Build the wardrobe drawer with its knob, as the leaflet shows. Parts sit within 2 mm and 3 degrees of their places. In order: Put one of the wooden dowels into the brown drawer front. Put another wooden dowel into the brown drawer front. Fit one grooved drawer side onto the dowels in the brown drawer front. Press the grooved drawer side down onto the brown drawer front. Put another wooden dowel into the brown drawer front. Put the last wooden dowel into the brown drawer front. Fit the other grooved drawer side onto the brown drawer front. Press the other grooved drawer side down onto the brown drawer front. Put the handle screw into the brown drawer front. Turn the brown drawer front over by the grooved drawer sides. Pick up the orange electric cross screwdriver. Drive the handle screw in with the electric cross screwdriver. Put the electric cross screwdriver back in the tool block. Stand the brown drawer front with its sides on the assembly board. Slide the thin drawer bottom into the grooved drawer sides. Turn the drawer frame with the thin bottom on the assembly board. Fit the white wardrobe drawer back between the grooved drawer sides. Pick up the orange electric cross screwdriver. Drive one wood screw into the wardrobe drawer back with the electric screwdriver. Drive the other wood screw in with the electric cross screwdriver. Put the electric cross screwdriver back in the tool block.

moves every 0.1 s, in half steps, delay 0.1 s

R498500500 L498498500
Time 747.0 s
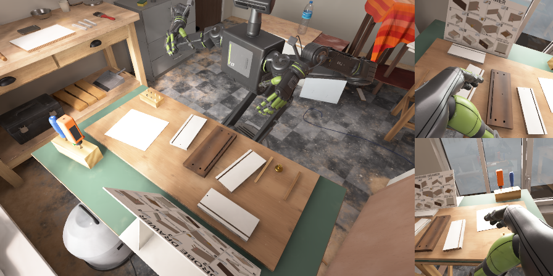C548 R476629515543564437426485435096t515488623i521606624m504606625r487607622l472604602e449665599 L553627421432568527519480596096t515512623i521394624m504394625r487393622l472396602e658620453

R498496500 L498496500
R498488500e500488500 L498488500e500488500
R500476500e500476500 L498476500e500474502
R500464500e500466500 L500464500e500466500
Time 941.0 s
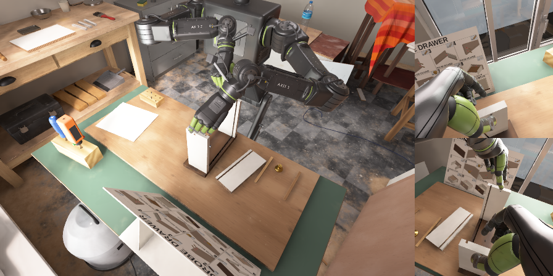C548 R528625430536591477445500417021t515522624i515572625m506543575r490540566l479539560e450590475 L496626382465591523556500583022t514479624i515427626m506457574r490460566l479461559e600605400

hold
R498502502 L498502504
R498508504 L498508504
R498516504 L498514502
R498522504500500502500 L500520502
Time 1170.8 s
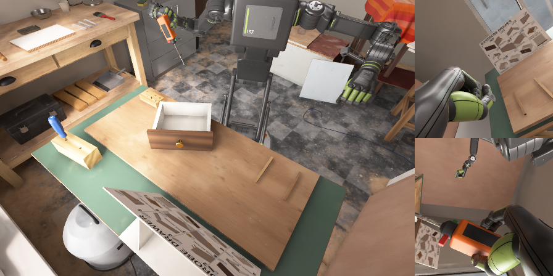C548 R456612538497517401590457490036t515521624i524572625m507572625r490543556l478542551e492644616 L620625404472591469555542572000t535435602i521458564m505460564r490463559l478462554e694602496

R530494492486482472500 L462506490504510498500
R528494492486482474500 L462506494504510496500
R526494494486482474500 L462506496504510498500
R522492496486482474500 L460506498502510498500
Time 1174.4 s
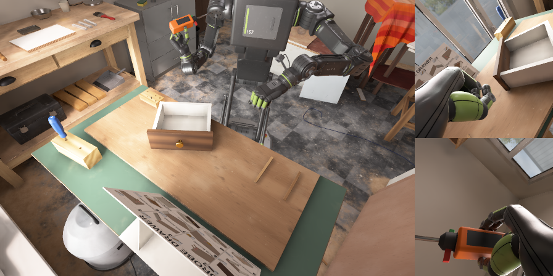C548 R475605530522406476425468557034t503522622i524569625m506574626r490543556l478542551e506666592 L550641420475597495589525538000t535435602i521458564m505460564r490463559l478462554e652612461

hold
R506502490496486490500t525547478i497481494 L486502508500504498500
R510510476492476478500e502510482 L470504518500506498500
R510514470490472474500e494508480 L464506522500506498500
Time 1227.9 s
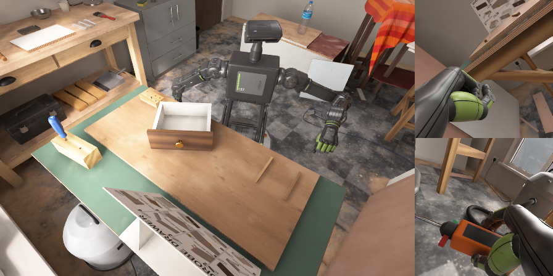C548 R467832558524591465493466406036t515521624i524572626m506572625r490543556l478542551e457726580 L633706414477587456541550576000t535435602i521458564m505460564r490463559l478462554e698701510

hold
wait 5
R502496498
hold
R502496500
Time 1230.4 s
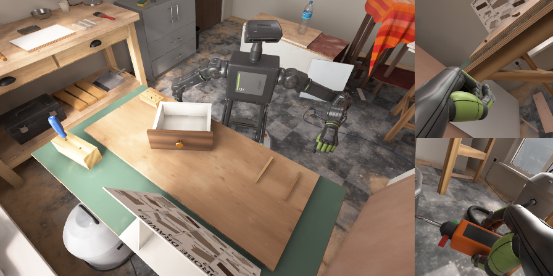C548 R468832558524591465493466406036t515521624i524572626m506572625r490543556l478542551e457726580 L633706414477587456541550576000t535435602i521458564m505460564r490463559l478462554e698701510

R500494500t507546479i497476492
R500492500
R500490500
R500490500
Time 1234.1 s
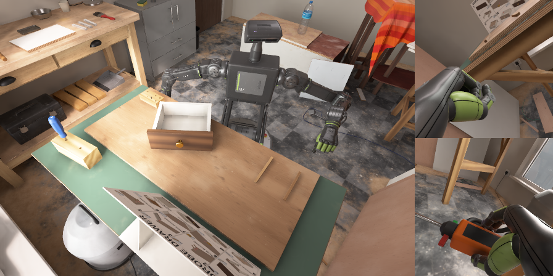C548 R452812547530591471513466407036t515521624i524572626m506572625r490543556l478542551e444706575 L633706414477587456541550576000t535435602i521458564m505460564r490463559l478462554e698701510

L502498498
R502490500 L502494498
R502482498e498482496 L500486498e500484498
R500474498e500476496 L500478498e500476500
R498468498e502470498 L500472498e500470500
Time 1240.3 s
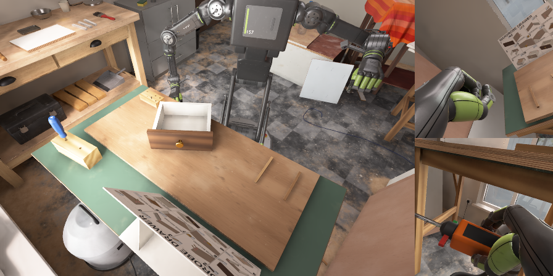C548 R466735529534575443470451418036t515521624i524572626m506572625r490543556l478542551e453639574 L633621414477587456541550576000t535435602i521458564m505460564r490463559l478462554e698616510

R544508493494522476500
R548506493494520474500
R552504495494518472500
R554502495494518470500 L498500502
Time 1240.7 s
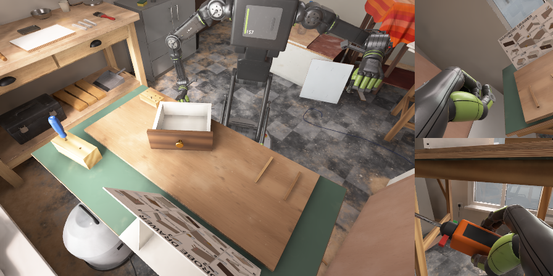C548 R477737526538563432446456428036t515521624i524572626m506572625r490543556l478542551e460647576 L633621414477587456541550576000t535435602i521458564m505460564r490463559l478462554e698616510

R556502495496516470500 L492502504500502498500
R556500495496514470500e524524498 L476504510502506498500
R558498495496514468500e524522496 L458506513502510496500
R558496493496512468500 L444512517502512496500
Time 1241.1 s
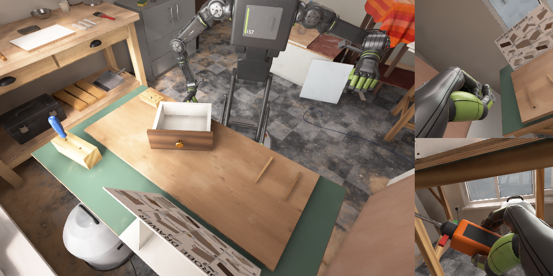C548 R489737525543553427431467436036t515521624i524572626m506572625r490543556l478542551e464651576 L629622416477587457544549576000t535435602i521458564m505460564r490463559l478462554e698615510

R560494493496510468500 L438514521502514496500
R560494493496510468500 L434514523502514496500
R560492493496510468500 L432514523504514494500
R560490491496510468500 L432514523504516496500
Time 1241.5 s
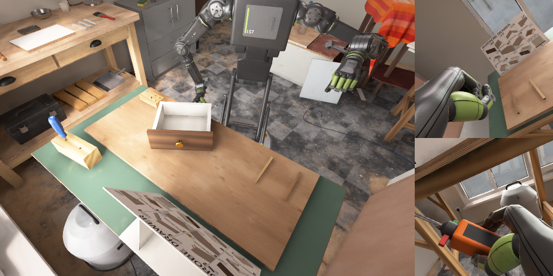C548 R502736523548539421419484443036t515521624i524572626m506572625r490543556l478542551e469656577 L615625420476589461553546571000t535435602i521458564m505460564r490463559l478462554e695618504

R562488491496508468500 L432514523502516496500
R560486491498508466500 L432514523502516496500
R560484489498508466500e520516494 L432514523504516494500
R560482489496506468500e522518492 L432514523504514494500
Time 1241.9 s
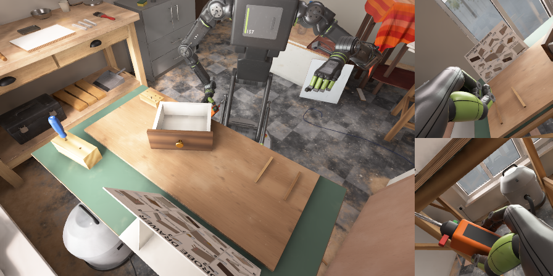C548 R516733521550525417414504449036t515521624i524572626m506572625r490543556l478542551e475659578 L600629426474591466563542565000t535435602i521458564m505460564r490463559l478462554e687626495

R560480487496506468500e524516496 L432514521502514496500
R560480487496506466500e524516498 L432514523502516496500
R558478487496506466500e524516498 L434514523502516496500
R556476487498506466500e524514496 L432514523504514496500
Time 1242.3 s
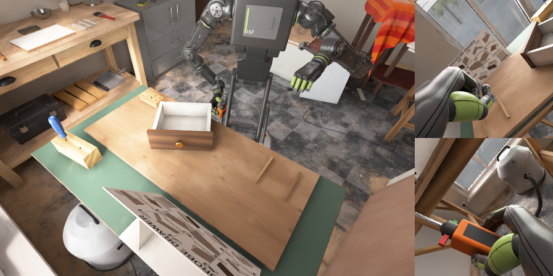C548 R529728518550510414415525453036t515522624i524572626m506572625r490543556l478542551e480663576 L585632431475592471572538558000t535435602i521458564m505460564r490463559l478462554e677632487

R556474485498506466500 L432514523504514496500
R556474481496504466500 L432514523502516494500
R554474481496504468500 L432514523502516494500
R552470481496506466500 L432514525504514496500
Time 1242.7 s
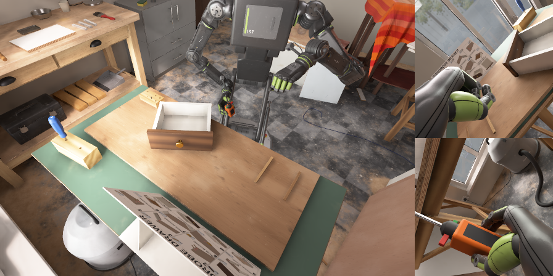C548 R542722514547496412422545456036t515522624i524572626m506572625r490543556l478542551e486666576 L570636436475594476580534550000t535435602i521458564m505460564r490463559l478462554e666636479

R550468479498506466500 L432514523504514496500
R550466475496504468500 L434514523502516496500
R550466473496504468500e524514484 L432514523502516496500
R546464471496506466500e526512482 L432514525502514496500
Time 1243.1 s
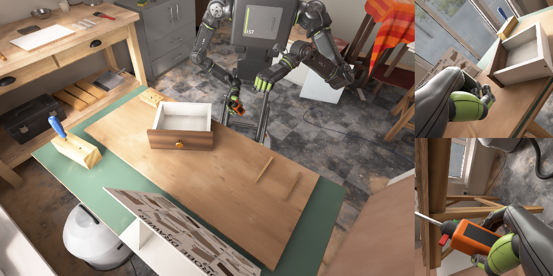C548 R553715508540482410434563458036t515522624i524572626m506572625r490543556l478542551e491669575 L554640441476595482586529541000t535435602i521458564m505460564r490463559l478462554e653638473

R544462471496506466500e528512486 L432514525502514496500
R542460467496506468500e528510486 L432514523502516496500
R540460463494506468500e530512482 L432514523504516494500
R539456458494506468500e530510480 L432512525504514494500
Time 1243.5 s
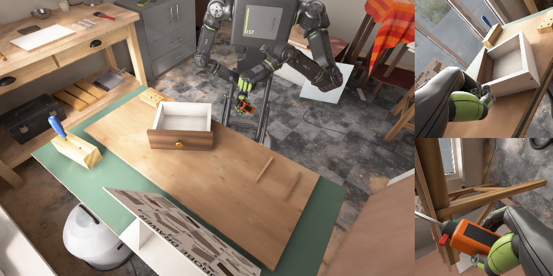C548 R562706501530471409450577459036t515522624i524572626m506572625r490543556l478542551e497671571 L539643446478597486591525532000t535435602i521458564m505460564r490463559l478462554e640639469

R535456456494508468500e532510480 L432512525502514496500
R533454454494508468500e534508478 L432514523502516496500
R529452450494510468500e534508476 L432514523502516496500
R523450446494510468500e532508474 L434512525502514496500
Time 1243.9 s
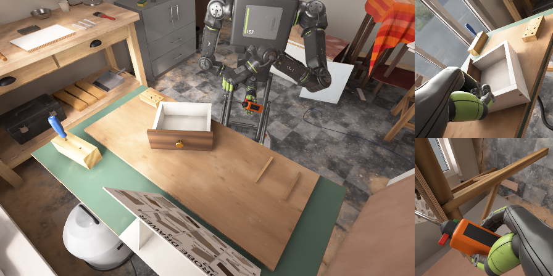C548 R569695489513460409471586458036t515522624i524572626m506572625r490543556l478542551e507674565 L522647452481598492596520520000t535435602i521458564m505460564r490463559l478462554e622638467

R519448444492510470500e532506472 L434512525502514496500
R515448444492512470500e534504470 L432514525502514496500
R511446442492514470500e534502468 L432514525502514496500
R505446442492514470500t505545480m499478492e534502468 L432514525502516496500
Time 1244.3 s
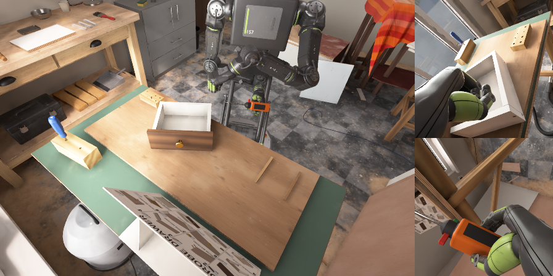C548 R572685478497455411486589456036t516522624i524573626m506572625r490543556l478542551e512675561 L509650457484599495598516511000t535435602i521458564m505460564r490463559l478462554e611636467

R501446442492514470500e532500466 L434514525504516496500e444472501
R497452446492512474500 L444516521502512498500e460466496
R493460450494510478500 L458520515500508498500e472470496
R489476460496508486500 L476526510e488482496
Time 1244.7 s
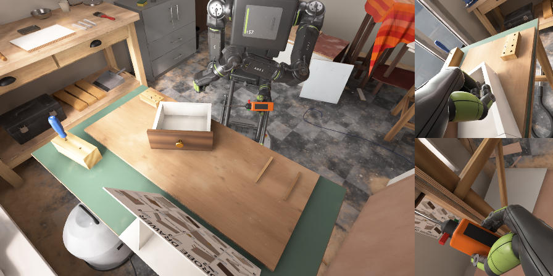C548 R571675465477453415500588452036t516522624i523573626m505572625r490543556l478542551e519675553 L495654462487599499599513501000t535435602i521458564m505460564r490463559l478462554e599630467

R484490472496504492500 L492530506500502502500e502488492
R482500480t504545479 L500532504e510492492
R480504484500500500500 L502530502e508492492
R484506488 L502524500e506492494
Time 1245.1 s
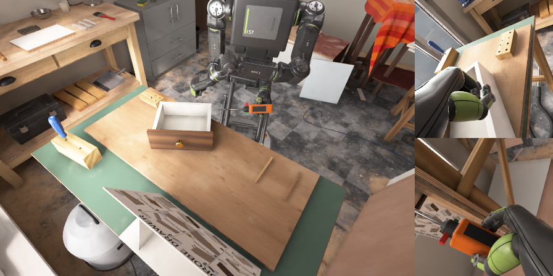C548 R567673459472453416504587450036t516522624i523573626m505572625r490543556l478542551e520674550 L493662463487599499599513499000t535435602i521458564m505460564r490463559l478462554e598627466

R490504494 L502516500e502494496
R496500498 L500506502500500500500e500494498
L502502504
hold
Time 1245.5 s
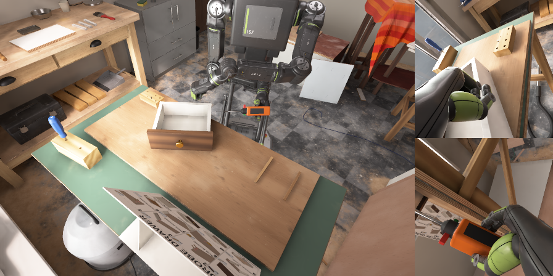C548 R565675457472453416504587450036t515522624i523573626m505572625r490543556l478542551e518674549 L493665462487599499599513499000t535435602i521458564m505460564r490463559l478462554e599625465

hold
hold
Rt503545480
R500496502
R500496504
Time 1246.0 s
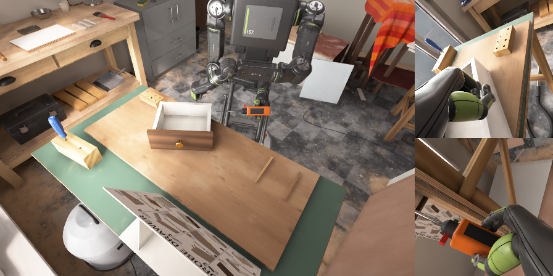C548 R565675457472453416504587450036t515522624i523573626m505572626r490543556l478542551e518674549 L493665462487599499599513499000t535435602i521458564m505460564r490463559l478462554e599625465

hold
R502496502
hold
hold
R500496500 L500502502
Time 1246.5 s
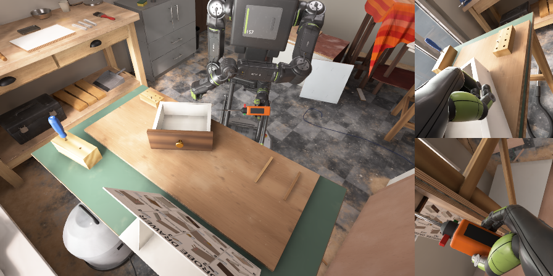C548 R565675458472453416504587450036t514522624i523573626m505572626r490543556l478542551e518674549 L493665462487599499599513499000t535435602i521458564m505460564r490463559l478462554e599625465

R496496500 L498508502e498490496
R492498498500502500500 L496516502502500500500e498490496
R490498498 L496518500e498496500
R490496496 L498516500e498498500
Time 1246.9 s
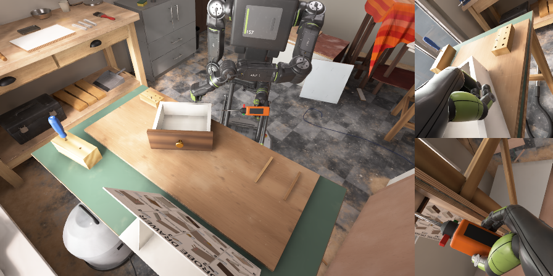C548 R563675457472453416503587450036t514522624i523573626m505572626r490543556l478542551e518674549 L493668462487599500599513499000t535435602i521458564m505460564r490463559l478462554e599624465

R490496496500502502500 L500514500e500498500
R490496498 L502512502e500494498
R490496498 L502510502e500494498
R492496498 L502506502e500496498
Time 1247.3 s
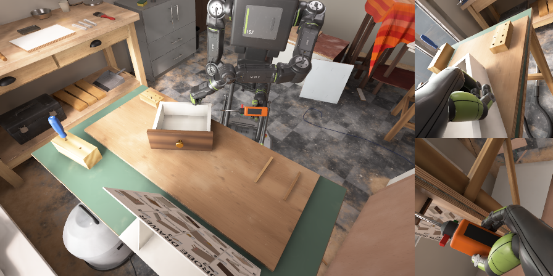C548 R561674456471453416502587451036t514522624i523573626m505572626r490543556l478542551e516674549 L492671462487599500599513499000t535435602i521458564m505460564r490463559l478462554e598623464

R496496498 L500504502
hold
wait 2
R500498502500502500500 L502500502
L504504502
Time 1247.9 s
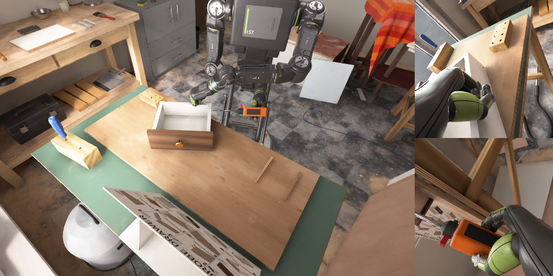C548 R560674456471453416502587450036t514522624i523573626m505572626r490543556l478542551e515674548 L492673462487599500599513499000t535435602i521458564m505460564r490463559l478462554e598623464

R500496502 L506508502
R498496502 L506514502
L508522500
R498498502 L510528500
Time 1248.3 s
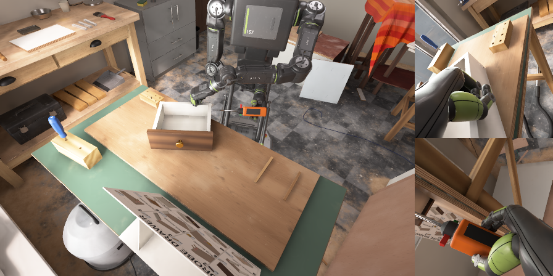C548 R560674456470453417502587451036t514522624i523573626m505572626r490543556l478542551e516674549 L492673462486599500599514499000t535435602i521458564m505460564r490463559l478462554e599624464

R496498500 L512532500
R496498500 L512536500m501500499
hold
R498498500 L512538498
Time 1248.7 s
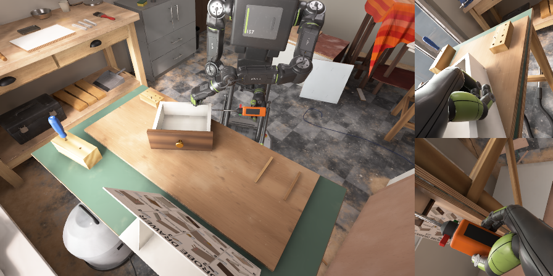C548 R559674456470453417502587450036t514522624i523573626m505572626r490543556l478542551e515674549 L493673462483599499599517499000t535435602i521458564m505459565r490463559l478462554e600625464

R496498500
hold
Lm499501498
hold
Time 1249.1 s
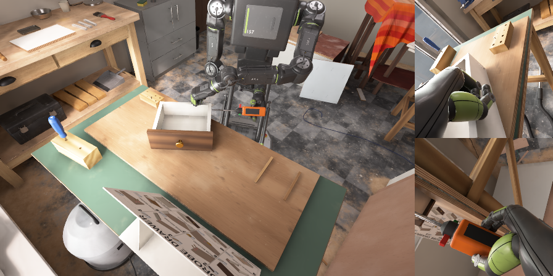C548 R559674456470453417502587450036t514522624i523573626m505572626r490543556l478542551e515674549 L493673462483599499598517499000t535435602i521458564m505459565r490463559l478462554e600625464

hold
hold
Rm500477491
R498498496 Lm500501497
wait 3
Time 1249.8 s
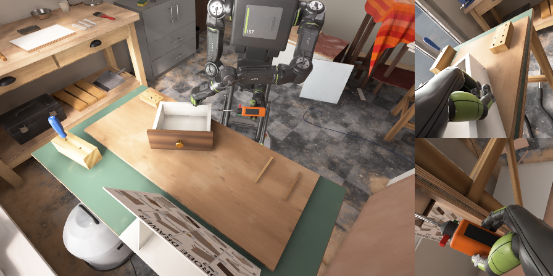C548 R559675456470453417502587450036t514522624i523573626m505572626r490543556l478542551e515674549 L492673462483599499599517499000t535435602i521458564m505460564r490463559l478462554e600625464

Lm500501497
R498498498
R496498498
R496498498
R496498498
R494498498
